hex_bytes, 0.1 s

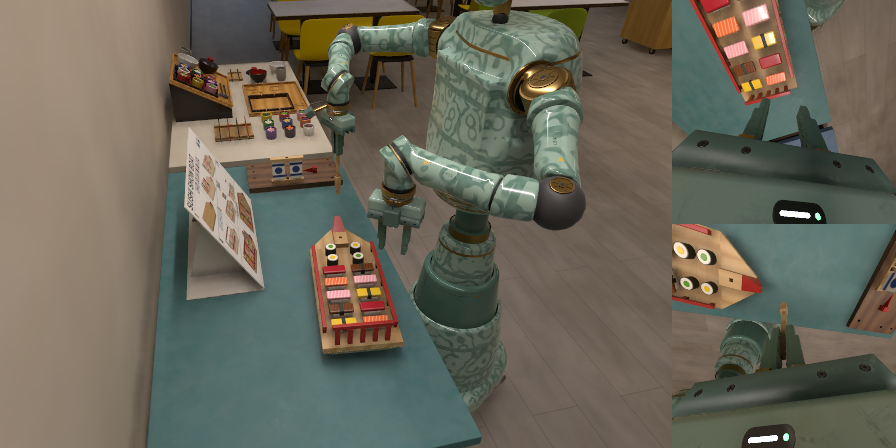R 13 667 1348, 1 100 2, -57 -1 82, 7. L 133 655 863, 0 100 -1, 93 -1 -37, 39. Base. Camera 1713, 1 57 82, 100 -1 0

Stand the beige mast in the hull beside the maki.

8896E28057FF7FB93BFFF800800800800800800A5B800800800
